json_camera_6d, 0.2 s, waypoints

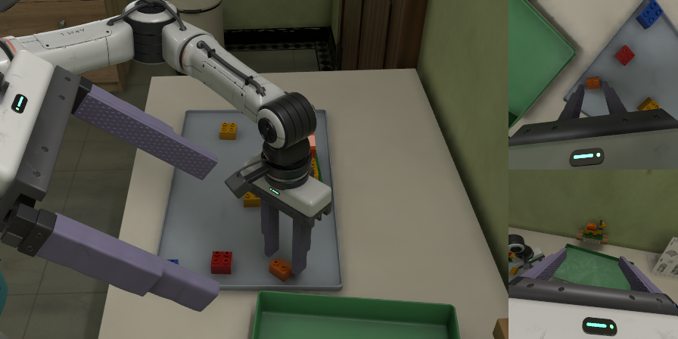R -43 38 479, 80 43 41, 5 64 -77, 128. L 48 135 984, 2 77 64, -73 -43 54, 45. Base. Camera 774, -3 -77 -64
{"right": {"position": [-0.043, 0.038, 0.479], "rotation": [0.593, -0.640, -0.488, 0.055, 0.637, -0.769], "gripper": 0.128}, "left": {"position": [0.048, 0.135, 0.984], "rotation": [-0.686, 0.478, -0.548, -0.727, -0.427, 0.538], "gripper": 0.045}, "base": [0.000, 0.000, 0.000]}

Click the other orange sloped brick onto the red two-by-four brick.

{"right": {"position": [-0.043, 0.038, 0.478], "rotation": [0.593, -0.640, -0.489, 0.055, 0.637, -0.769], "gripper": 0.128}, "left": {"position": [0.049, 0.143, 0.991], "rotation": [-0.686, 0.479, -0.548, -0.727, -0.425, 0.539], "gripper": 0.047}, "base": [0.000, 0.000, 0.000]}
